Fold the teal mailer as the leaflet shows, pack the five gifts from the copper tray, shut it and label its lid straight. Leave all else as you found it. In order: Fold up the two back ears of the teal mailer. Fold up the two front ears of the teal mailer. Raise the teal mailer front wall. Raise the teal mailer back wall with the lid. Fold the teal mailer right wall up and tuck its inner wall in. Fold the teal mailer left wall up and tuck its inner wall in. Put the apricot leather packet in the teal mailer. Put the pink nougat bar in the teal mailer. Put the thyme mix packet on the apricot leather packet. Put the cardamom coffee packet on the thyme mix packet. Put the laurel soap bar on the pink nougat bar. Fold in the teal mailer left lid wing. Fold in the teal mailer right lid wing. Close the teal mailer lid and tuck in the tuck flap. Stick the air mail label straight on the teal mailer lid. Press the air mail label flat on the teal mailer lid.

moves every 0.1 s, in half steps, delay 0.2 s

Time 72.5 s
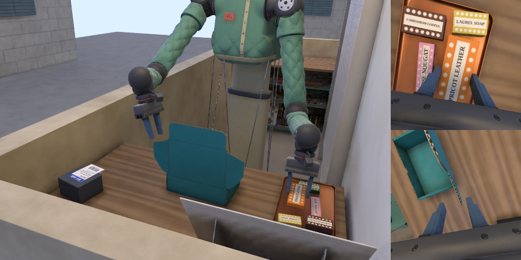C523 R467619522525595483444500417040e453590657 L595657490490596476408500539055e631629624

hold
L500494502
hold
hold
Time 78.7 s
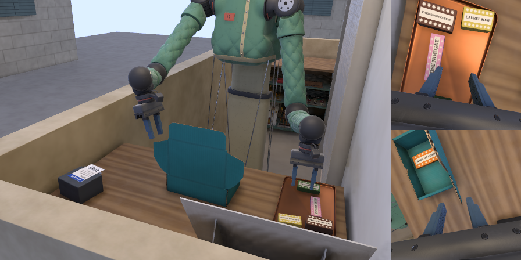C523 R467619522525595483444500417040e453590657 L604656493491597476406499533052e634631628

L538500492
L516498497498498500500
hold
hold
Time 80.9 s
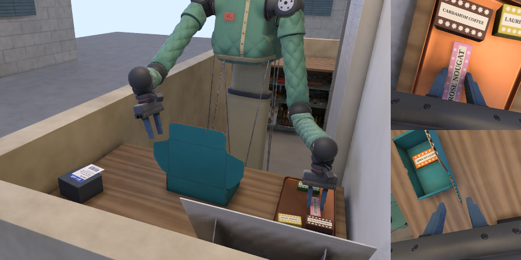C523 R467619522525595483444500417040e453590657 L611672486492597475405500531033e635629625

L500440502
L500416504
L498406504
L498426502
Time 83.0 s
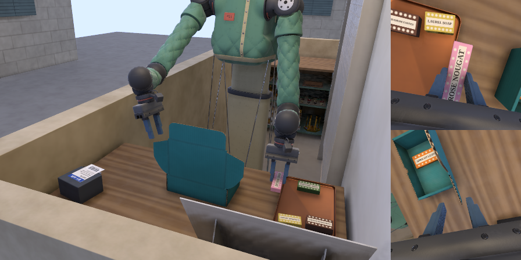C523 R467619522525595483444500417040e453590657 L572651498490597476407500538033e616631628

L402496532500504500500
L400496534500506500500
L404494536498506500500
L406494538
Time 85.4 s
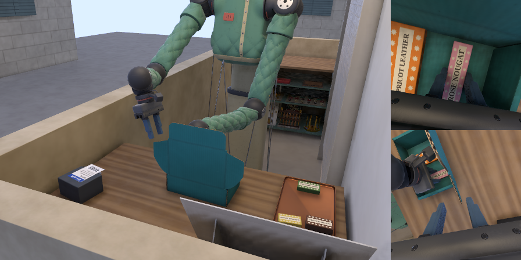C523 R466619522526595483444500417040e453590657 L499672524489597476409500543033e581629639

hold
hold
L500494502
L500480502
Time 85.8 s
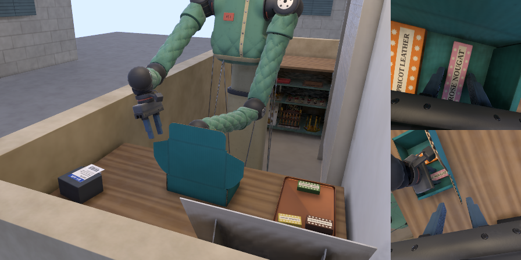C523 R466619522526595483444500417040e453590657 L499672524489596476409500543045e582629639

L502458502
L504428508
L511408515
L527402516
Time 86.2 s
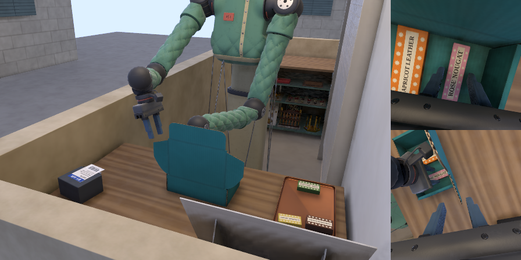C523 R466619522526595483444500417040e453590657 L500664525489596476410500543045e581629639

L547416513
L572454505502496500500
L596488498502490500521
L608504493500474500500
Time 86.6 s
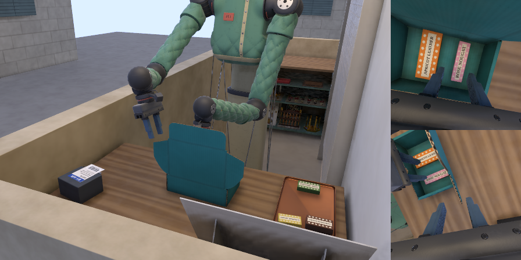C523 R466619522526595483444500417040e453590657 L509647527489596476409500542045e585631640

L606508493500458500500
L608508495500448498500
L606508495500448498500
L604508497500448500500
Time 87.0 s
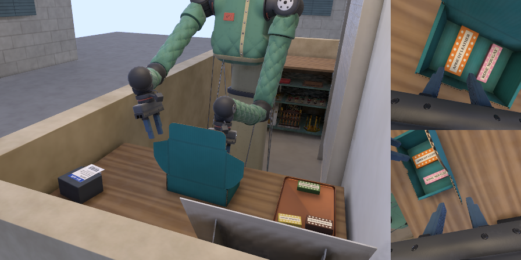C523 R467619522525595483444500417040e453590657 L533649525496596474401500515045e592635647

L606508495500448500500
L604510495500450498500
L606510495500448498500
L604506495500448500500
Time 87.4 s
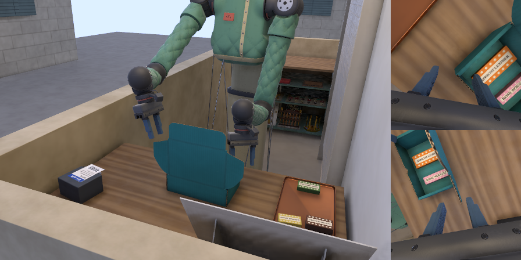C523 R467619522526595483444500417040e453590657 L556651524506597475403499476066e594636652

L606506493500448500500
L604508495500450498500
L604508495500450498500
L604508495500448498500
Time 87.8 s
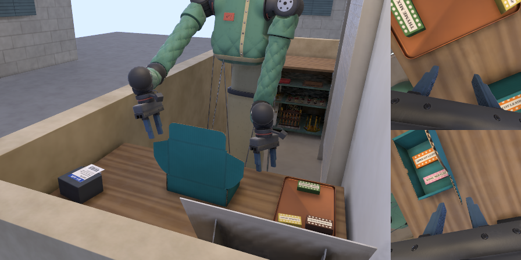C523 R467619522525595483444500417040e453590657 L579654523514597479419499441066e594637654

L602506496500450498500
L594506496500454500500
L586504497500458500500
L568504498500466498500
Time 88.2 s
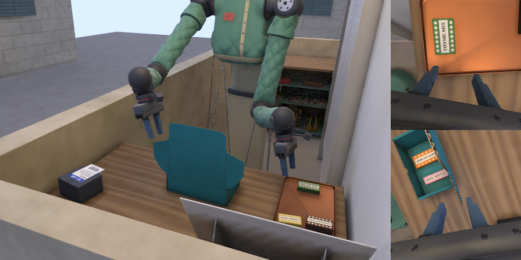C523 R467619522525595483444500417040e453590657 L601656521521597486447499416066e593636652

L550500499500476498500
L526498500500488500500
hold
hold
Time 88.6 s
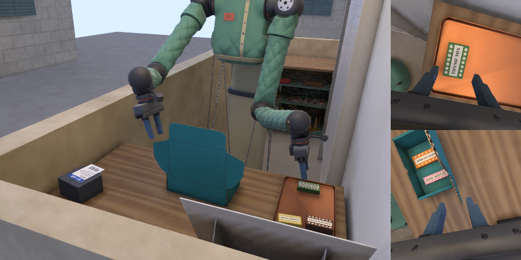C523 R467619522525595483444500417040e453590657 L613657521523597491463500407066e593635649

hold
hold
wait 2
L500498502
hold
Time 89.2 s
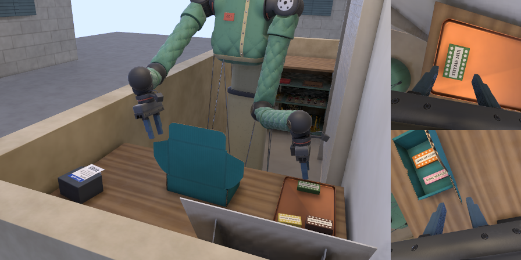C523 R467619522525595483444500417040e453590657 L613657521524597491463500407066e593635649

hold
hold
L510526497
L520554493
L522556493e521502491
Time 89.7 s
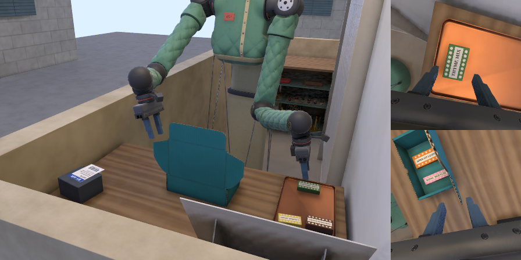C523 R467619522525595483444500417040e453590657 L613658520524597490463500407066e594635649

L518546495
L510532497
L502518502
L498506504
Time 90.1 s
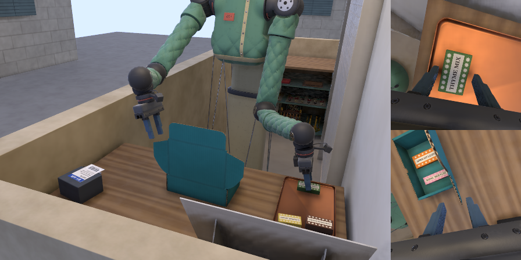C523 R467619522525595483444500417040e453590657 L617670518524597491463500407066e597636649

hold
hold
L500496502500500500474
hold
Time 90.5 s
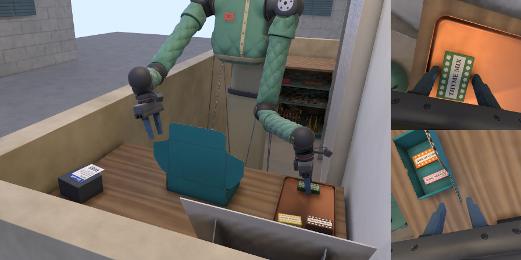C523 R467619522525595483444500417040e453590657 L617672518524597491463500407066e597636649

hold
hold
hold
L498494502
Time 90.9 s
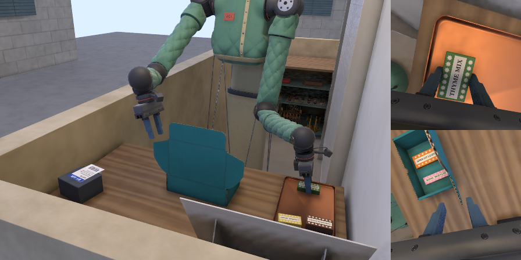C523 R467619522525595483444500417040e453590657 L617672518524597491463500407051e597636649

L500484502
L500456502
L500426504
L498410504
L498412502
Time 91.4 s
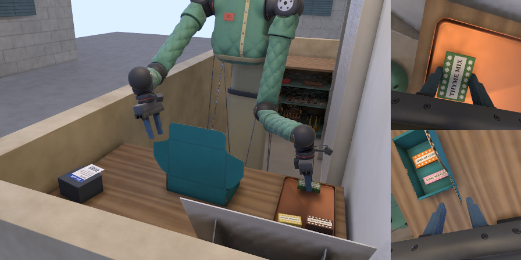C523 R467619522525595483444500417040e453590657 L617666518523597491463500407051e597636648

L500444502
L500480502
L500496502
hold
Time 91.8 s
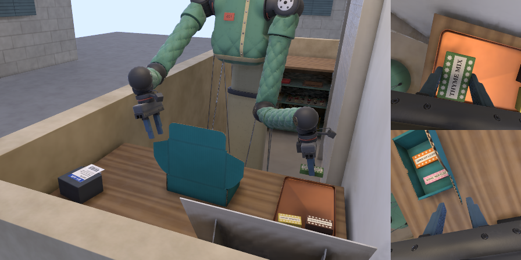C523 R467619522525595483444500417040e453590657 L617652519524597491463500407051e595635645

L496496502498504500500
L478496499498516500500
L454496497500532500500
L431496492500550498500e522502497
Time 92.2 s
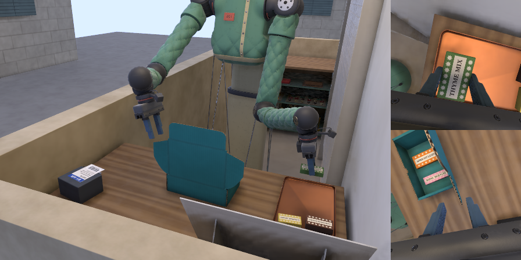C523 R467619522525595483444500417040e453590657 L616652518523597489461499408051e596635646

L413494488500564500500
L407494486500570502500
L407496486500572502500
L407496488498570500500
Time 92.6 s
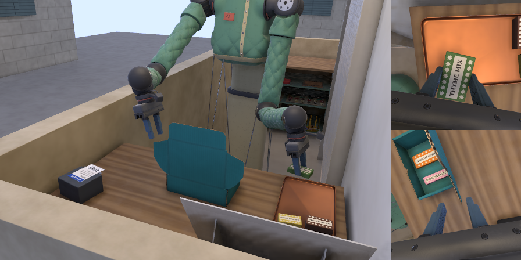C523 R467619522525595483444500417040e453590657 L600652515518597481427500431051e601636647

L405494486498572500500
L405494486500572502500
L405494486500572502500
L403494486500572502500
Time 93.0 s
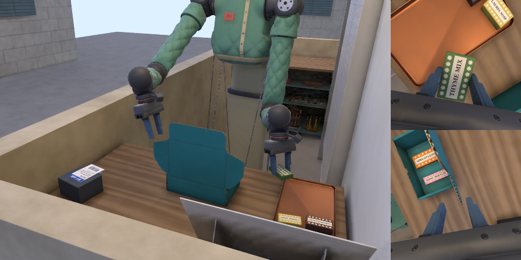C523 R467619522525595483444500417040e453590657 L580652512507596475403501478051e606636643

L405494486500570502500
L405492486500558502500
L407494488500540502500
L404494496498524502500
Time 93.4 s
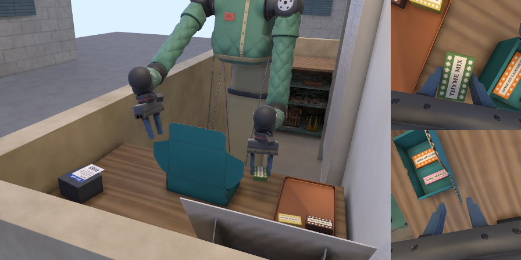C523 R467619522525595483444500417040e453590657 L559652509493597475404500529051e609633634

L406494508498508500500
L407494518
L409494524
L417498525
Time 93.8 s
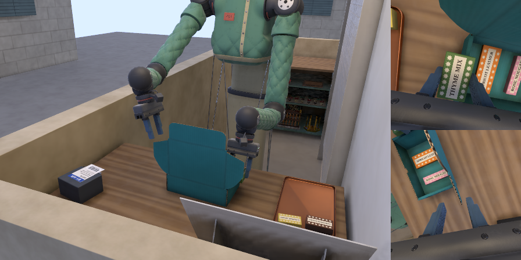C523 R467619522525595483444500417040e453590657 L538651508489597476410500543051e600631631

L427502521
L457516513
L480530507
L492538503
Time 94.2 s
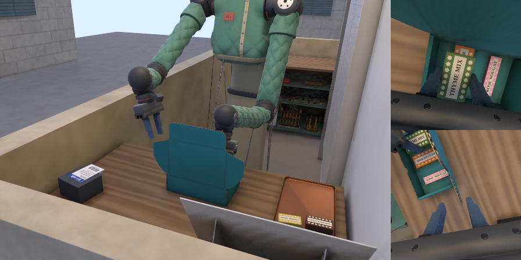C523 R467619522526595483444500417040e453590657 L522653512489597476410500543051e591629632

L498542500
L500546500
L500544502
L500532502
